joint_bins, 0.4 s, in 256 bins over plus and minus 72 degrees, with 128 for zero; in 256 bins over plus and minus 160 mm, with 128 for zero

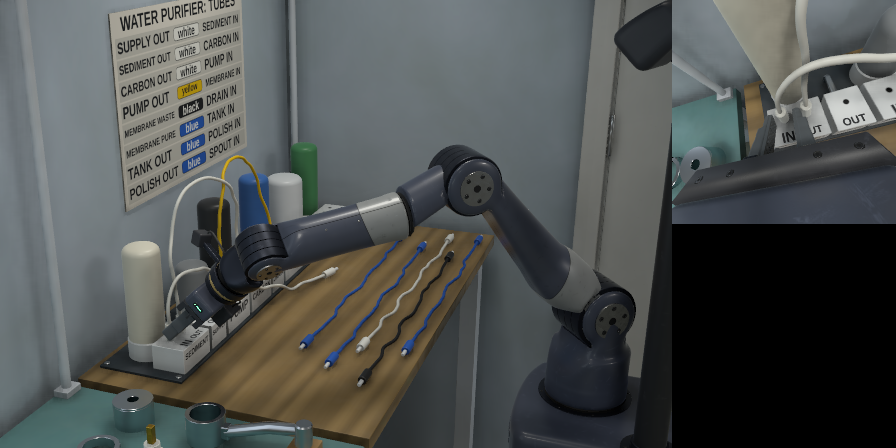R joints -39 50 49 -38 50 55, 677 367 876, 72 -2 -69, 0 -100 2, 26. Torso joints 300. Base. Camera -53 1498 1526, 35 -87 -34, -93 -37 0

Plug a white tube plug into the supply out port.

132 105 156 136 124 115 61 128 128 128 128
